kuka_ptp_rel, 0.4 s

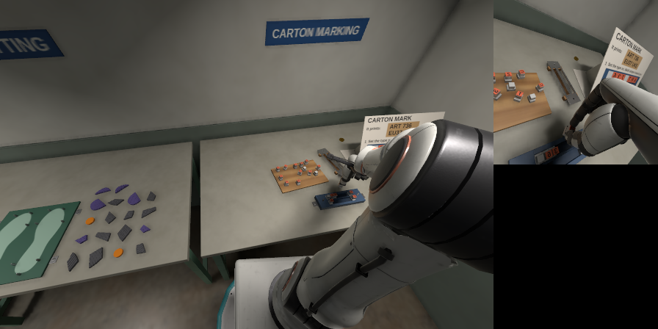R joints 39 1 131 3 12 -9, 472 -303 98, 1 0 -100, 79 -61 1, 0, tips 21 51 176, 23 80 178, 9 64 89, -15 61 79, -31 60 72. Torso joints 463. Base. Camera 20 152 729, 67 -3 -74, -5 -100 0

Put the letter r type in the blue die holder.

PTP_REL {A1 3.76, A2 1.26, A3 -1.08, A4 29.18, A5 3.35, A6 -38.87}
GRIP(0.0)
